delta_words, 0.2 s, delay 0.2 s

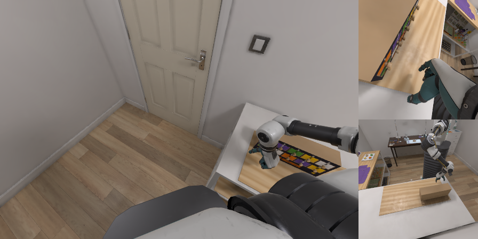R 393 668 278, -17 96 22, 71 27 -65, 55, tips 15 -1 125, 15 94 126, 6 43 74, -10 40 66, -21 39 60. Base. Camera 745, 0 78 62, 100 0 0

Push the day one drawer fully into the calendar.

R left 107 up 16 away 15 tipaway 4 cw 10 tipleft 18 open 1t500500500i500500500m500500500r500500500l500500500 B500500500
